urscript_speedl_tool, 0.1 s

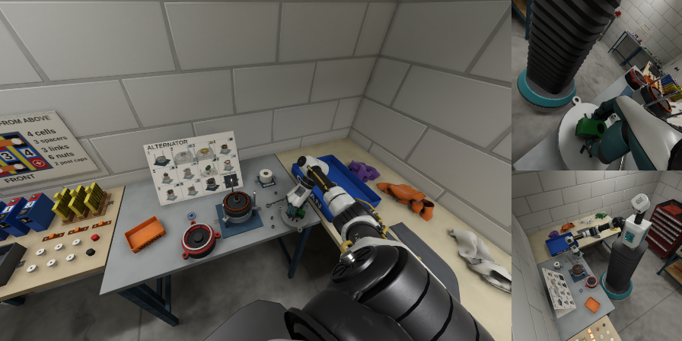R 182 693 494, 0 100 0, -78 0 -63, 33, tips 15 23 124, 24 71 126, 6 71 125, -10 43 56, -22 42 51. Base. Head -37 41. Camera 733, 0 66 75, 100 0 0

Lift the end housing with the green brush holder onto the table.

speedl(in_tool([0.003, 0.000, 0.008, 0.00, 0.00, 0.00]), a=5)
rq_move(207)
set_thumb([-0.006, -0.080, 0.044])
set_index([0.000, 0.046, 0.012])
set_middle([0.010, 0.035, 0.020])
set_ring([0.000, 0.000, 0.000])
set_little([0.000, 0.000, 0.000])
set_base([0.000, 0.000, 0.00])
set_head([0.00, 0.00])
